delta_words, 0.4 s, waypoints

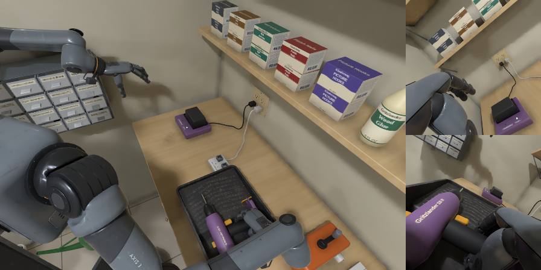R 146 776 303, -28 94 17, -38 -27 88, 7, tips 17 35 122, 25 61 124, 6 56 122, -13 55 118. L -267 469 735, 28 94 19, -79 34 -51, 94, tips 17 9 123, 29 -101 125, 6 -102 125, -18 -102 121. Camera 1712, 1 71 70, 100 -1 0

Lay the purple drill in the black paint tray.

R left 1 down 5 near 1 tipleft 1 close 7t502508498i499489496m500502501r500503502 L left 1 tipaway 0t500500500i499500500m500500500r500500500
